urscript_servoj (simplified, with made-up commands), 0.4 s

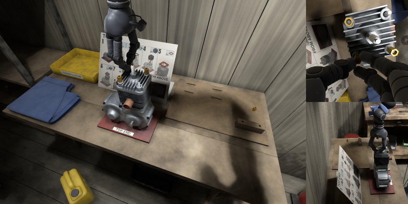R joints 137 1 -110 107 -56 39 43, 576 209 304, 0 1 -100, -92 39 1, 0, tips 0 -13 176, 15 14 178, -15 4 175. Torso joints 612. Base. Camera 133 16 607, 66 14 -74, 21 -98 0
servoj([2.3905, 0.0151, -1.9241, 1.8602, -0.9754, 0.6851, 0.7453])
rq_move(255)
set_thumb([0.000, -0.013, 0.176])
set_index([0.015, 0.014, 0.178])
set_middle([-0.015, 0.004, 0.175])
set_torso([0.612])
set_base([0.000, 0.000, 0.0000])

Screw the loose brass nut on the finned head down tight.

servoj([2.3128, 0.0418, -1.8393, 1.8515, -1.1106, 0.6420, 1.5302])
set_thumb([0.000, 0.001, 0.170])
set_index([0.015, 0.000, 0.173])
set_middle([-0.015, -0.001, 0.173])
